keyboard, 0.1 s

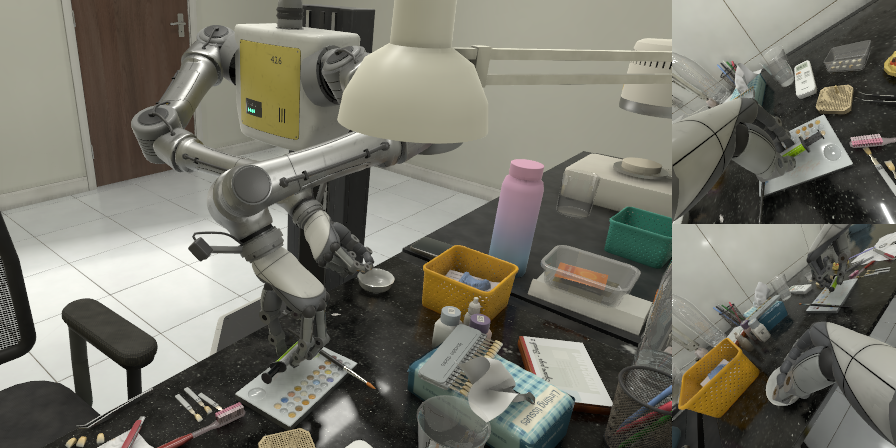R 92 483 899, 87 50 -7, -14 12 -98, 0, tips 18 43 122, 19 61 124, 7 48 69, -11 46 61. L -40 482 624, -2 100 -4, -89 0 45, 10, tips 16 -36 134, 26 -63 135, 7 -63 135, -11 -47 60. Camera 534, 2 41 91, 100 -5 0

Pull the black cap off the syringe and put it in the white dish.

R> f4 s1 L> x10
